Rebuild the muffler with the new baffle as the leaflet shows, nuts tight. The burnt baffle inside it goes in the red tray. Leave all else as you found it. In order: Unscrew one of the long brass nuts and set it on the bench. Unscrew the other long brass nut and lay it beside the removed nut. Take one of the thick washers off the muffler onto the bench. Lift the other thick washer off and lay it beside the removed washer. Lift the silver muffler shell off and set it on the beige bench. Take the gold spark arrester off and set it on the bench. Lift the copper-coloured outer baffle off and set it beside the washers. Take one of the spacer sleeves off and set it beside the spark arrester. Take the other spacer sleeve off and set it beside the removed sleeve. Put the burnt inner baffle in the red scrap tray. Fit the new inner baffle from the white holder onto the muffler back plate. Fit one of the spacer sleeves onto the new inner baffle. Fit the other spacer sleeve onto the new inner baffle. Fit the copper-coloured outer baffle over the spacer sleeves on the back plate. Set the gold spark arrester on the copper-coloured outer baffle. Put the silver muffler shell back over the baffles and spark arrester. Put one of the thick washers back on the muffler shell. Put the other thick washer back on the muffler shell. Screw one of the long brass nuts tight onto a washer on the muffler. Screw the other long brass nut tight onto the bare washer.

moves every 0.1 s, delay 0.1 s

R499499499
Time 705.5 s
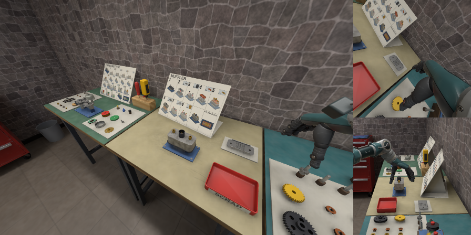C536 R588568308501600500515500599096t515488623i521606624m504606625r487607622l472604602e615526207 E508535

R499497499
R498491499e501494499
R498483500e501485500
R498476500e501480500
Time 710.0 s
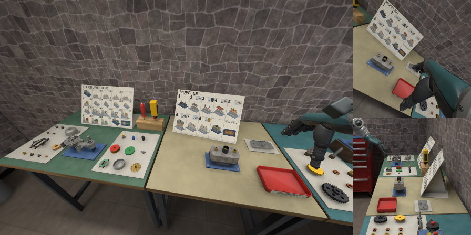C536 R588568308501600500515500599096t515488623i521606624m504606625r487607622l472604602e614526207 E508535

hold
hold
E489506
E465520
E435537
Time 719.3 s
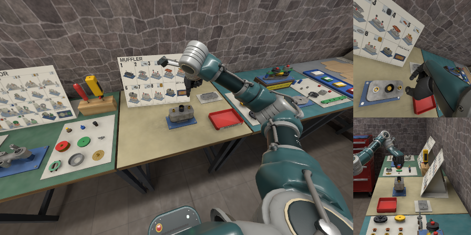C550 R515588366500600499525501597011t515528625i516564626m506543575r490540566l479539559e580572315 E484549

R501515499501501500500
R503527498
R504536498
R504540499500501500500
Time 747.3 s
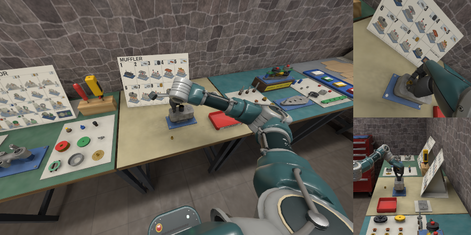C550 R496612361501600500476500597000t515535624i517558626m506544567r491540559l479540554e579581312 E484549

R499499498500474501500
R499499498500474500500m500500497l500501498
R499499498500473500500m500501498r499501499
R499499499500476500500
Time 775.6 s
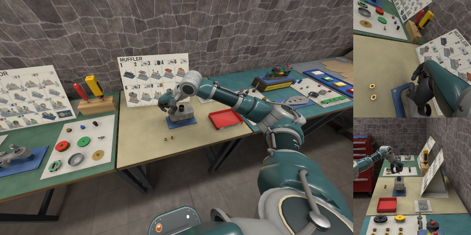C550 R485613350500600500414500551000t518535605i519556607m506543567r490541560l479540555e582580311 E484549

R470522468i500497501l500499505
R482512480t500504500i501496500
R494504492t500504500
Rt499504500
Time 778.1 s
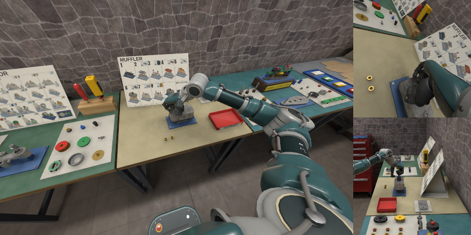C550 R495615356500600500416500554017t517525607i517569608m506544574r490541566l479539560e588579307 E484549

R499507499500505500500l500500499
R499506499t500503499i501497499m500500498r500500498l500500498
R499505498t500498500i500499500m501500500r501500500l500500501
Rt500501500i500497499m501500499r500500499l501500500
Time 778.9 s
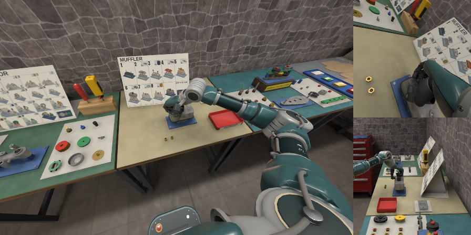C550 R495618356500600500419500558012t517528606i518566607m506543574r490540566l478539559e588581307 E484549

Rt500505500i500495500
hold
Ri500496500
Rt500499499i500499499
Rt501502498i501496498m500500498r500500499l501500499
Rt500506497i501494497m500500497r500500497l501500497
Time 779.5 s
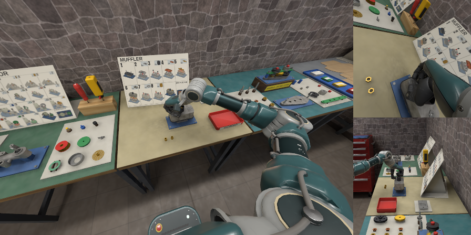C550 R495618356500600500419500558008t518530606i518563607m506543574r490540566l479539559e588581307 E484549

Ri501493497m500500497
R500499499t500507497i501492497m500500497r500500497
R500493499t500507497m500500497r500500497l501501497
R498486498m500500497
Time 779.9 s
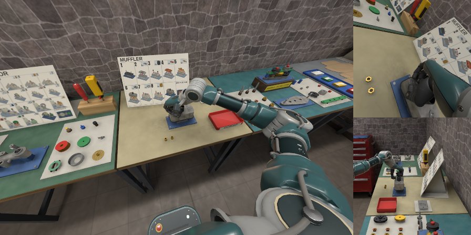C550 R495618356500600500419500558007t518531606i518562607m506543570r490540562l479539556e588581307 E484549

R492481492t500508497m500500497r500500497
R485483485500499499500m500500497r500500497l500500498
R476496478500498499500t500506497i501494497m500500497l500500498e489501508
R468512471500498500500t501504498i501496498m500500497r500501498e485508508
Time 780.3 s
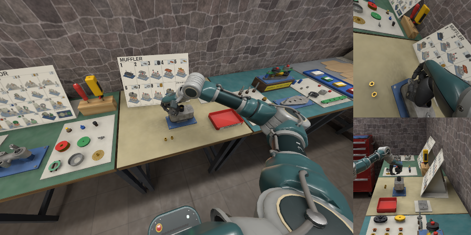C550 R491612352500600500418500557006t518531606i518562608m506543567r490540559l479540553e586579309 E484549

R464520467500498500500t500503499m500501498l500501499
R464522466500498500500i501496499r499502499
R465522467500498500500m500501500
R465522467500497501500m500500501
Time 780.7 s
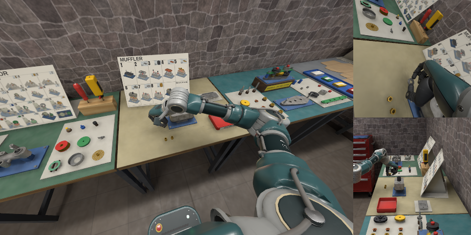C550 R474621337501600500416500554007t518531607i518562608m506544564r490542557l479541552e575587313 E484549

R465523468
R467524470500498500500
R475526476500498500500
R484527484500498500500
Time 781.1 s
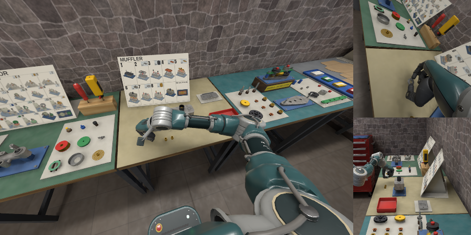C550 R462631326500600500414500552007t518531607i518562608m506544565r490542557l479541552e566594314 E484549

R493523492
R498516497e500505497
R500508499e502500499
hold
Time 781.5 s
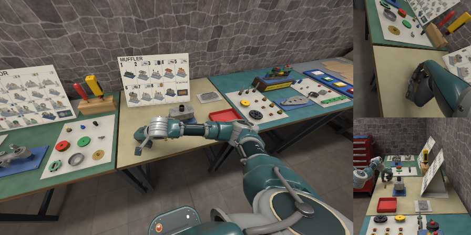C550 R459640324500600500414500551007t518531607i518562608m506544565r490542557l479541552e562599312 E484549

hold
hold
R499499499t500502499i500498499
R499497499t499500500i500499500
R500492499t500499500i500501500
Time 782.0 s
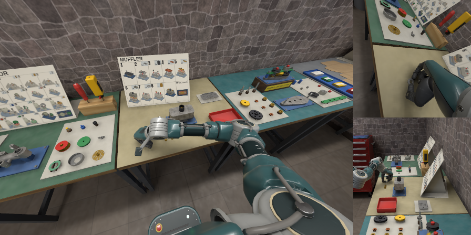C550 R459640324500600500414500551007t518531607i518562608m506544565r490542557l479541552e562599312 E484549

R501486500t500498500i500502500
R507480505t500497500i500503500
R514475510t500492502i499508500m500499504r500499504l500498502
R523474517t499492500i498509499m500500506l500498505
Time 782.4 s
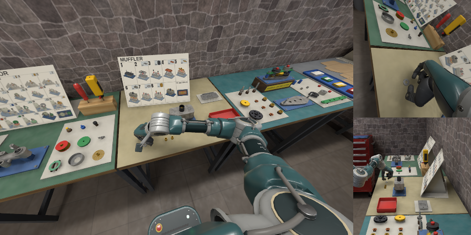C550 R462633326500600500414500551011t517529607i518564608m506544565r490542557l479541552e564596314 E484549

R530475522m500500506l500499505
R534476525m500500505r500500502
R535477525i500501500r500500502l501500502
R535478525m500500502r500500502
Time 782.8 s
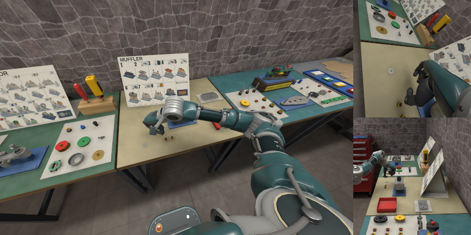C550 R475622335500600500414500551022t517521607i517572607m506544572r490541562l478539557e575588313 E484549

R535477526m500500501r500500502l500500502
R535477526r500500502l500500502
R535477526r500500502
R535477525501500499500e519481491
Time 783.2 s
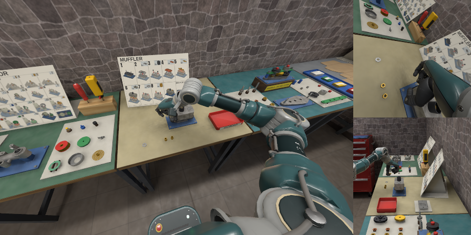C550 R492611348500600500414500551022t517521607i517572607m506543574r490541565l478539559e588578307 E484549

R535477525r500499501
R534476525r500499501
R534478526
R535483526
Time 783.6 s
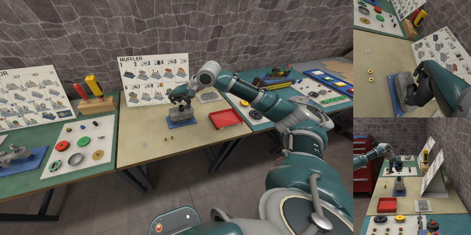C550 R506602358500600501414500551022t516521607i517572607m506543574r490540566l478539560e593573305 E484549

R534491524
R522514515
R508535505
R500541500
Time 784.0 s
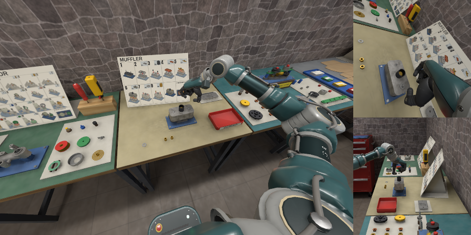C550 R518606367500600500414500550022t516521607i517572607m506543574r490540566l478539560e597573301 E484549

R499534499
R499525498
R499516498
R499507498e501499499
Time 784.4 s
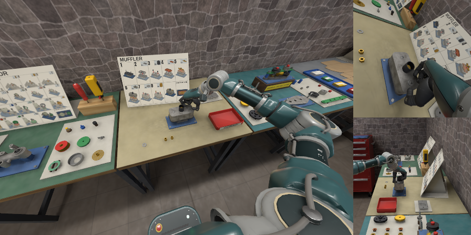C550 R518618367500600500414500551022t516521607i517572607m506543574r490540566l478539560e597576300 E484549

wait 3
Ri500500501
hold
hold
Rt501505500i500495501
hold
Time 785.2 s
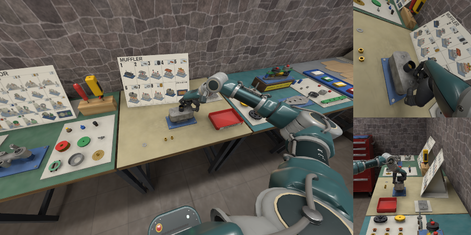C550 R518618367500600501414500551021t516521607i517572607m506543574r490540566l478539560e597576300 E484549

hold
Ri500495500
Rt500501500i500495500
Rt500502500
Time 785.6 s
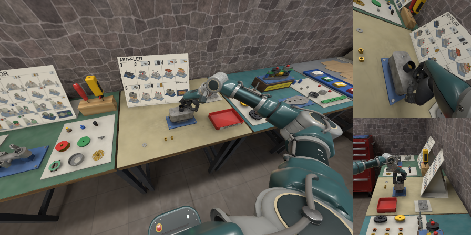C550 R518618367500600501414500551013t517526606i517566607m506543574r490540566l478539560e597576300 E484549

Rt500503500i500496500
Rt500504500i500496500
Rt500504500i500500501
Rt501504500
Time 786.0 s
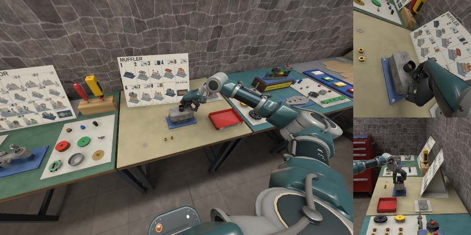C550 R518618367500600501414500551008t517529606i518562607m506543574r490540566l478539560e597576300 E484549

Rt500501499i500498499
Rt501502498i501495498m500500498r500501498l500500498
R499498499m500500497r500500497l501500497
R499492499m500500497
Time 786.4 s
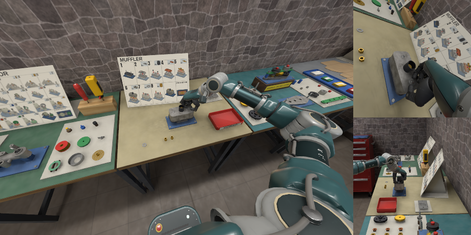C550 R518618367500600501414500551008t518530606i518563607m507543573r490540565l478539559e597576300 E484549

R499481499t500503499i501494498m500500497r500500497l501501497
R499471498t499504498m500500497r500500497
R496466495i501493497m500500497l500501498
R490465490t499505498m500500497r500501497l500500498
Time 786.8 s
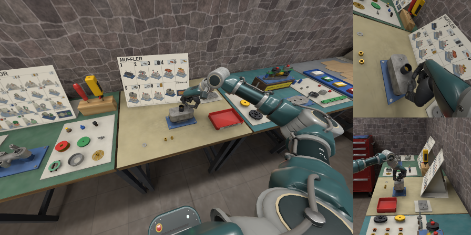C550 R518609367500600501414500551008t518530606i518562608m507544569r490540561l479540555e597573301 E484549

R481478483t500506497i501492496m500500497l500500498
R472499476
R466515471i502491496m500501497r500501498l500501498
R464521469
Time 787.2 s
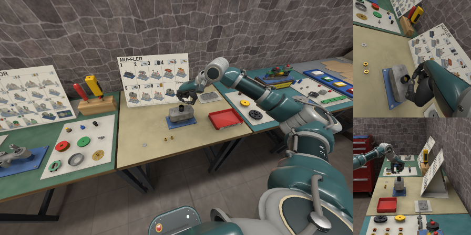C550 R510603361500600501414500551008t518530607i518562608m507544566r490541559l479540553e595573303 E484549

R465522469e490510506
R465521469m500501499r500501498l500501499e489510507
R465521469
R465521469
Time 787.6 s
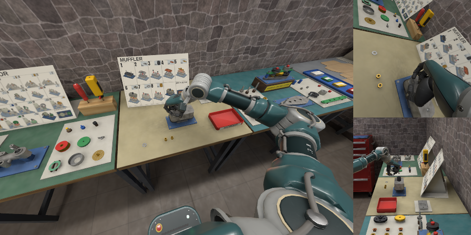C550 R495613348501600501414500551008t518530607i518562608m507545564r490542557l478541552e591577306 E484549

R465521470
R465521470500500501500
R467523470
R469525472
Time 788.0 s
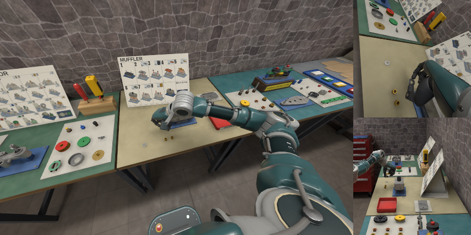C550 R480622336500600500414500551008t518530607i518562608m507545563r490543556l478542551e581585310 E484549

R475527478
R485530487
R494526495
R499519498
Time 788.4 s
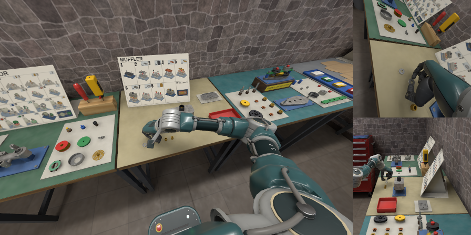C550 R470634327500600500414500551008t518530607i518562608m507545563r490543556l478542551e573594311 E484549

R500511498
hold
R499501499
hold
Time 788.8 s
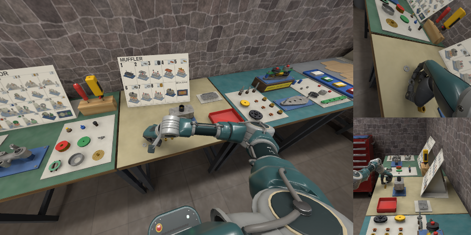C550 R470640326500600500414500551008t518530607i518562608m507545563r490543556l478542551e573597309 E484549

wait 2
R500499499t500505498i501494497
R500497499t500502499i500498499
R499494499t500499500i500501500
R499492499t500498500e500493504
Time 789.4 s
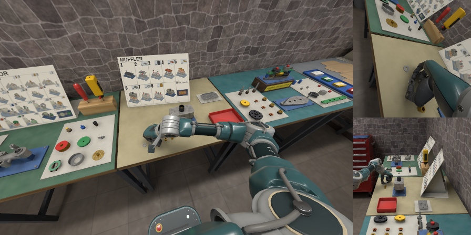C550 R470639327500600500414500551008t518530607i518562608m507545563r490543556l478542551e573597309 E484549

Rt500497500i500502500
R500498499t499494500i499507500m500499504r500498502l500499501
Ri499508500m500498507r500498506l500500503
Rm500498507r500500505l500499503
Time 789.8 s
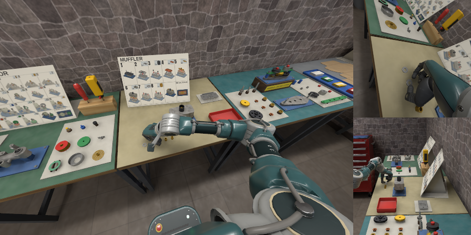C550 R470637327500600500414500551015t517526607i518567608m507545565r490541557l478541552e573595310 E484549

Rm500500505r500499503
Rt500498503i499503504m500501505r500500502l500500501
Rt501491511i500511513m499502519r500500502l500500501
Rt501478516i502525516m498516540r500500502l501499502
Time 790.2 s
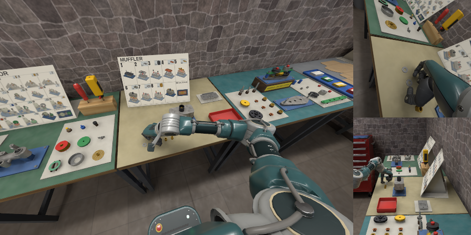C550 R470637327500600500414500551020t517523607i517572609m507544572r490540561l478541554e573595310 E484549

Rt500470513i503530510m499549548r500500502l501498503
Rt498474505i503523504m501553535r500500502
Rt500481501i505512500m502546514r500500502l501499503
Rt499485497i504503499m501523501r500500502l500500502
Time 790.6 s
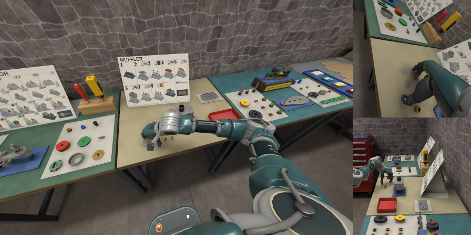C549 R469636327500600501414500551085t516497625i520604624m505589625r490541564l479539557e573595311 E484549

Rt499494498i503501500m501519500
R499505499t498499499m500519499
Rt499501500m500515499
R499500499499501499500t499509502i500495501m500497500
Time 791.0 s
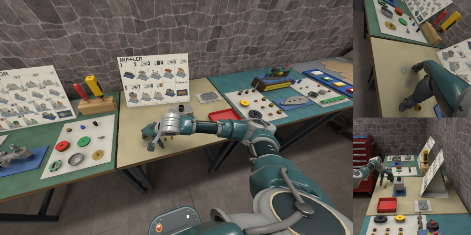C549 R470636327499600502414498551096t516487622i523604625m506603625r490541566l478539559e573595311 E484549

R501492500499503499500t500510502i500495501m500494501
R505482505499507499500i500495501m500492501
R511474510499510499500i500496499m500495500
R518470517500512499500i500496500m500495500
